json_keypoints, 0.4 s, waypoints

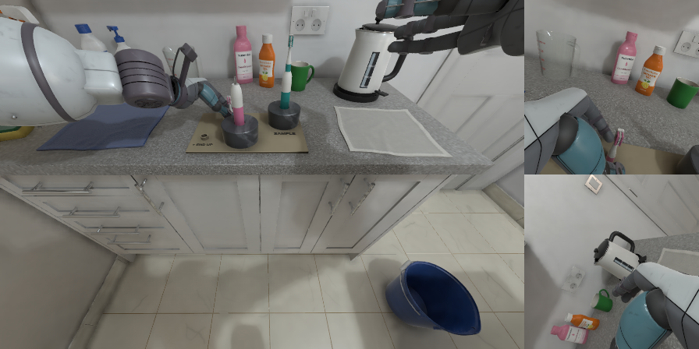R 649 -216 263, 65 74 -17, 67 -66 -33, 119, tips 21 -14 152, 30 130 154, 6 130 155. L 788 120 37, 24 -65 -72, -94 -34 -1, 20, tips 22 -30 153, 23 -86 154, 9 -54 93. Base. Camera 261 2 307, 68 2 -73, 2 -100 0
{"right": {"points": [571.0, -305.3, 283.3, 602.1, -170.2, 286.1, 695.8, -262.3, 240.7], "thumb": [21.3, -13.6, 151.9], "index": [30.0, 129.6, 153.6], "middle": [5.7, 130.2, 154.5]}, "left": {"points": [759.5, 198.2, 123.1, 769.3, 112.9, 36.9, 807.0, 126.5, 37.1], "thumb": [21.6, -29.8, 153.2], "index": [22.7, -86.1, 154.4], "middle": [9.0, -54.4, 92.8]}, "base": [0.0, 0.0, 0.000]}

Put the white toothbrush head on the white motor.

{"right": {"points": [570.9, -305.2, 283.4, 601.9, -170.1, 286.2, 695.6, -262.2, 240.8], "thumb": [21.2, -13.5, 151.9]}, "left": {"points": [760.1, 198.0, 121.9, 772.6, 113.7, 35.7, 805.2, 125.4, 35.9], "thumb": [21.6, -34.8, 153.2], "index": [22.7, -83.1, 154.4], "middle": [8.9, -54.9, 92.5]}}
